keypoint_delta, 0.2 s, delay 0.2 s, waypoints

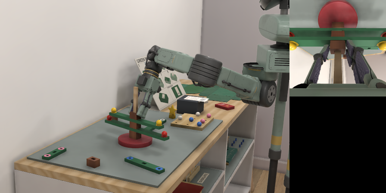R -24 448 1592, -34 86 -38, 74 0 -67, 44. Base. Camera 585, 0 24 97, 100 -2 0

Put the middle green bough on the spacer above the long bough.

R505490506498502505505501499 B500499500
